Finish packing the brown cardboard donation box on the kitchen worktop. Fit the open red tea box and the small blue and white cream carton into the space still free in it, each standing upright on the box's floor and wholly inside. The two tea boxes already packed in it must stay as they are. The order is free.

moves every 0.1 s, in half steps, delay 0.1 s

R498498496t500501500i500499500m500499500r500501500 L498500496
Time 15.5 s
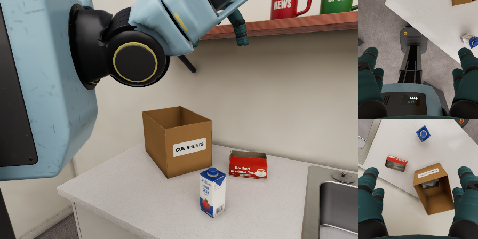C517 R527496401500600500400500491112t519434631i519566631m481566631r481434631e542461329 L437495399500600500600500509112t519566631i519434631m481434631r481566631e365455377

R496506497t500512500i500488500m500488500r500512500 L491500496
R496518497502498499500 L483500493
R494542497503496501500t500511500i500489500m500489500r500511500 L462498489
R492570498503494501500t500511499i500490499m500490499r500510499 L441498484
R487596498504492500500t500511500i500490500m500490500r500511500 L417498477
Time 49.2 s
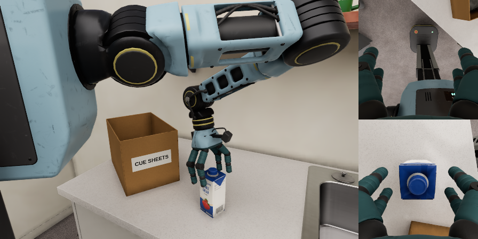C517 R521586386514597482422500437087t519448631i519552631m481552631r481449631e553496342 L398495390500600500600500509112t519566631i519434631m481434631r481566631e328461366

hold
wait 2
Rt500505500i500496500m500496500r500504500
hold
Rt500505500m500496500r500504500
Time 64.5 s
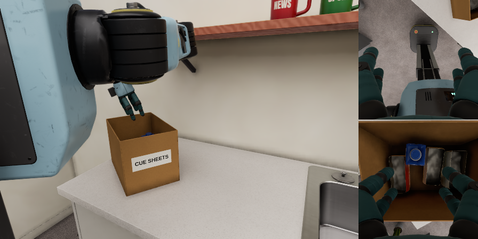C517 R455556455528595514544500410069t519457631i519543631m481542631r481457631e501495402 L398495390500600500600500509112t519566631i519434631m481434631r481566631e328461366

R455494463503500496500i500515500
R432494446503500494500m500510500
R408492432505500493500r500495500
R396494422504500491500
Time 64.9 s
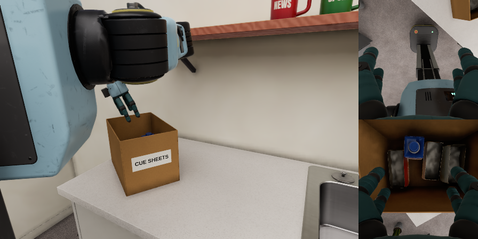C517 R451556451529594514544500410095t519444631i519555631m481556631r481445631e498495403 L398495390500600500600500509112t519566631i519434631m481434631r481566631e328461366

R396506418506500490500
R406524419505500488500
R427552428505500488500
R450580441504500491500
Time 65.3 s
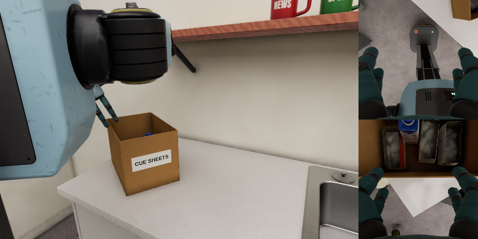C517 R432556437536592518544500410099t519443631i519558631m481558631r481442631e485495404 L398495390500600500600500509112t519566631i519434631m481434631r481566631e328461366

R477606458504500491500
R499622473503500494500
R512624484504500495500
R517614493
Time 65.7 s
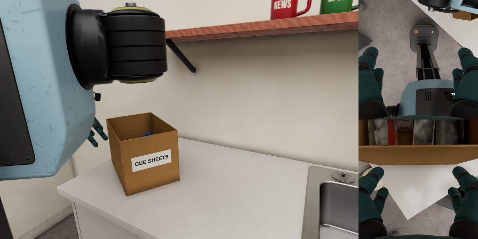C517 R426572430541589520544500410099t519443631i519558631m481558631r481442631e476503403 L397495390500600500600500509112t519566631i519434631m481434631r481566631e328461366

R515588499502500499500
R512560500
R507532501
hold
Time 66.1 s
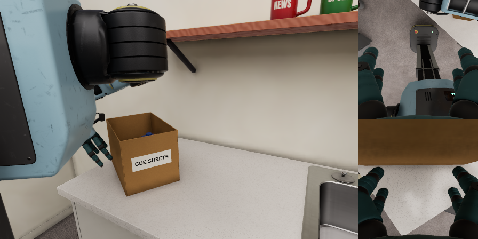C517 R428588430543588521544500410099t519443631i519558631m481558631r481442631e474511402 L398495390500600500600500509112t519566631i519434631m481434631r481566631e328461366

hold
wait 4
R504500498
hold
hold
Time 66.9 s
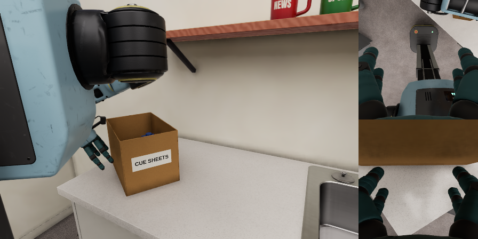C517 R428590430542588521544500410099t519443631i519558631m481558631r481442631e474512402 L398495390500600500600500509112t519566631i519434631m481434631r481566631e328461366

R504498498
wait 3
R502500499
R504500500
R508500502
R514498504
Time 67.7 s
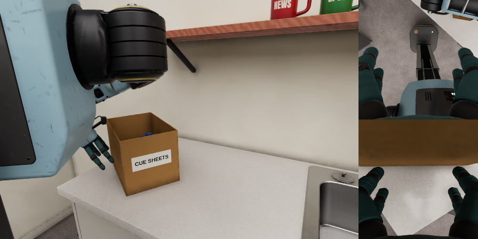C517 R429590430542588521544500410099t519443631i519558631m481558631r481442631e474512402 L398495390500600500600500509112t519566631i519434631m481434631r481566631e328461366

R518498508
R524498510
R528498514
R532498517
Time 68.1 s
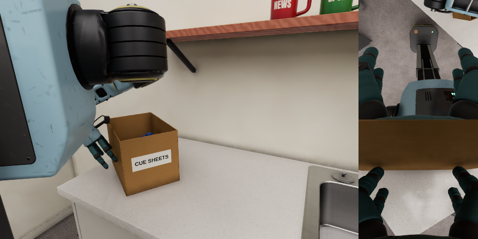C517 R431590431542588521544500410099t519443631i519558631m481558631r481442631e476511402 L398495390500600500600500509112t519566631i519434631m481434631r481566631e328461366

R538500525
R547500531t500499501
R553500535
R558500539
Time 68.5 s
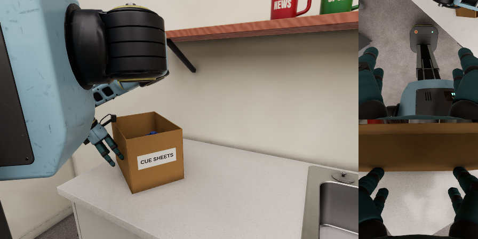C517 R437590436542588521544500410100t518442631i519558631m481558631r481442631e480510403 L397495390500600500600500509112t519566631i519434631m481434631r481566631e328461366

R558500539
R556500540i500499500
R555498538t501499499
R555498538
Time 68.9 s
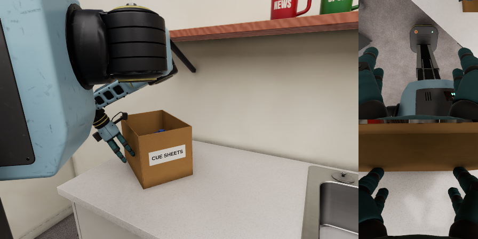C517 R446590442542588521544500410101t518442632i519559631m481558631r481442631e486509403 L398495390500600500600500509112t519566631i519434631m481434631r481566631e328461366

R556498540500502500500
R558498539
R555498538
R554498536
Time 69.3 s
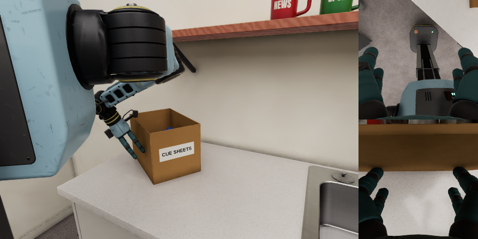C517 R453590448542588520544500410101t519441631i519558631m481558631r481442631e491509403 L398495390500600500600500509112t519566631i519434631m481434631r481566631e328461366

R550498534
R547498531
R539498526
R532500521
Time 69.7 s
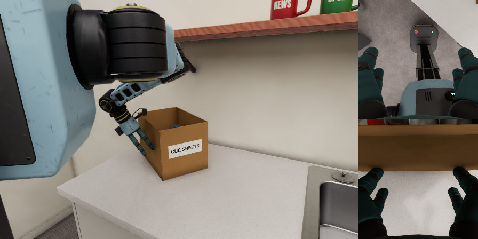C517 R462590454542588520543500410101t519441631i519558631m481558631r481442631e495508403 L398495390500600500600500509112t519566631i519434631m481434631r481566631e328461366

R524500514
R516500509t500501500
hold
Ri500498501
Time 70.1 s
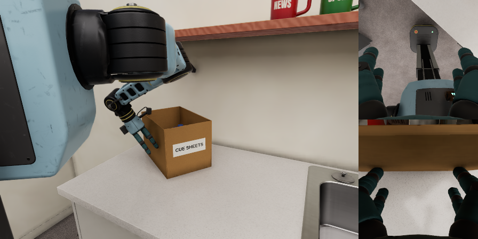C517 R465590457542588520543500410101t518442631i519559631m481558631r481442631e496508402 L398495390500600500600500509112t519566631i519434631m481434631r481566631e328461366

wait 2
R501496497
R497492495t501500501
R488480491
R479468486t501499500i500498500
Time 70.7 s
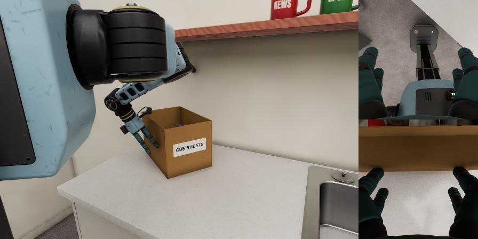C517 R465589457542588520543500410100t518442631i519558631m481558631r481442631e496508402 L398495390500600500600500509112t519566631i519434631m481434631r481566631e328461366

R473448483i500500499
R470430482t499500500e491458505
R473408485t499500500i500502500e497450504
R480392488
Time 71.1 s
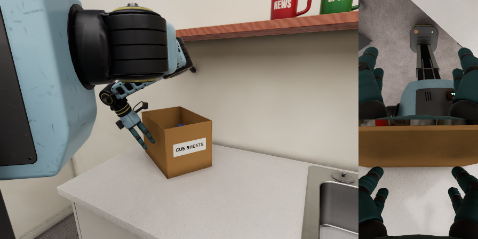C517 R461582455542588521543500410099t519442631i519557631m481558631r481442631e496504403 L398495390500600500600500509112t519566631i519434631m481434631r481566631e328460366

R485380490i500501500
R490376490
R491382491
R492396493
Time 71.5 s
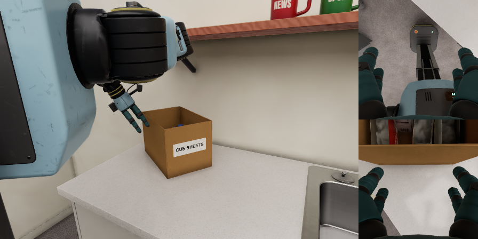C517 R458564453542588521544501410100t518442631i519558631m481558631r481442631e498495403 L398495390500600500600500509112t519566631i519434631m481434631r481566631e328460366

R494422494499502498500
R495444496
R498470496
hold
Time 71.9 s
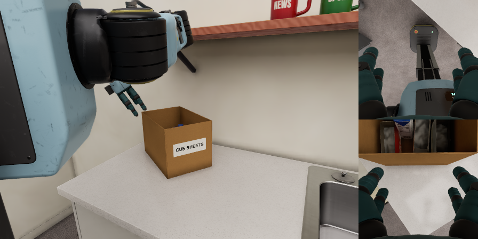C517 R457549453542588520543500410100t518442631i519558631m481558631r481442631e498488402 L398495390500600500600500509112t519566631i519434631m481434631r481566631e328460366

hold
R501498497
hold
hold
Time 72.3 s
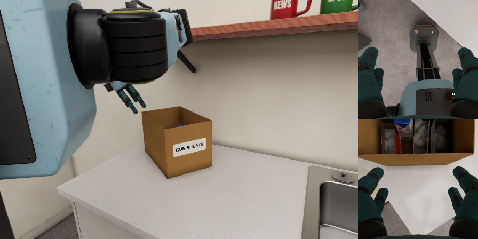C517 R457548453543588520543500410100t518442631i519558631m481558631r481442631e498488402 L398495390500600500600500509112t519566631i519434631m481434631r481566631e328460366

hold
hold
hold
hold
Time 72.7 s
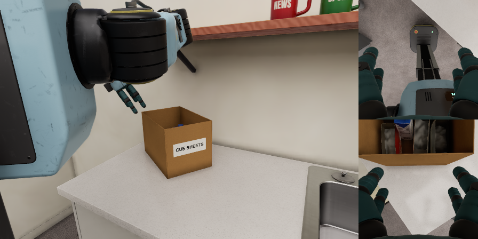C517 R457547453543588520543500410100t518442631i519558631m481558631r481442631e498488402 L398495390500600500600500509112t519566631i519434631m481434631r481566631e328460366

hold
hold
hold
hold
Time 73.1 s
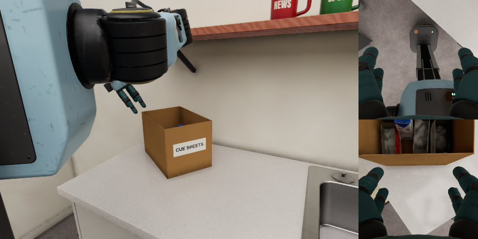C517 R457548453543588520543500410100t518442631i519558631m481558631r481442631e498488402 L398495390500600500600500509112t519566631i519434631m481434631r481566631e328460366

done
